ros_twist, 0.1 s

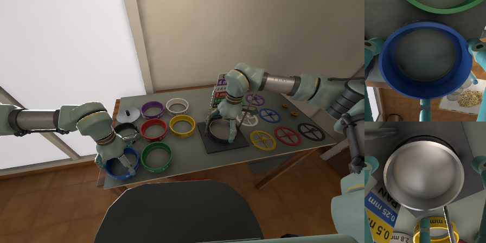R 494 -216 79, 0 0 -100, -59 81 0, 138, tips 0 -77 146, 67 39 147, -67 38 146. L 363 218 48, -1 0 -100, -70 -72 0, 119, tips 0 68 147, 59 -33 147, -58 -33 147. Base. Head -3 47. Camera 106 -4 538, 68 -4 -73, -6 -100 0

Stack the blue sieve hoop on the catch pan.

right_twist: {linear: {x: 0.000, y: 0.000, z: 0.043}, angular: {x: 0.00, y: 0.00, z: 0.00}}
right_gripper: {position: 0.136}
right_thumb: {thumb_x: 0.000, thumb_y: 0.025, thumb_z: 0.000}
right_index: {index_x: -0.014, index_y: -0.011, index_z: -0.005}
right_middle: {middle_x: 0.021, middle_y: -0.011, middle_z: 0.001}
left_twist: {linear: {x: 0.002, y: -0.004, z: 0.040}, angular: {x: 0.00, y: 0.00, z: 0.00}}
left_gripper: {position: 0.104}
left_thumb: {thumb_x: 0.000, thumb_y: 0.000, thumb_z: 0.000}
left_index: {index_x: 0.000, index_y: 0.000, index_z: 0.000}
left_middle: {middle_x: 0.000, middle_y: 0.000, middle_z: 0.000}
cmd_vel: {linear: {x: 0.000, y: 0.000}, angular: {z: 0.00}}
head: {pan: 0.00, tilt: 0.00}
